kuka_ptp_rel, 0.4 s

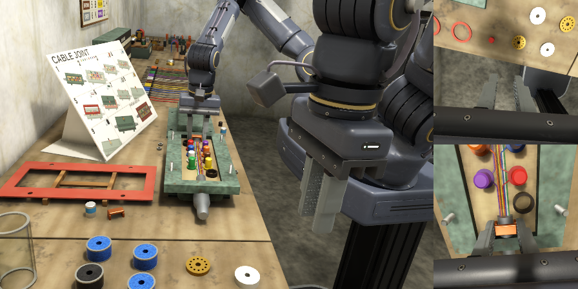R joints 30 43 42 117 -65 54 -26, 401 -186 62, 0 0 -100, 99 -14 0, 30. L joints 13 13 -15 95 -16 64 -22, 393 434 216, -1 0 -100, 0 -100 0, 23. Torso joints 584. Base. Camera 601 729 427, -25 -89 -38, -97 24 9

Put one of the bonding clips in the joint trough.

R: PTP_REL {A1 0.13, A2 -0.17, A3 0.14, A4 0.30, A5 0.10, A6 -0.19, A7 0.07}
R: GRIP(39.9)
L: PTP_REL {A1 0.06, A2 -0.10, A3 -0.03, A4 0.23, A5 0.00, A6 -0.19, A7 -0.05}
SET_torso({t1 0.9})
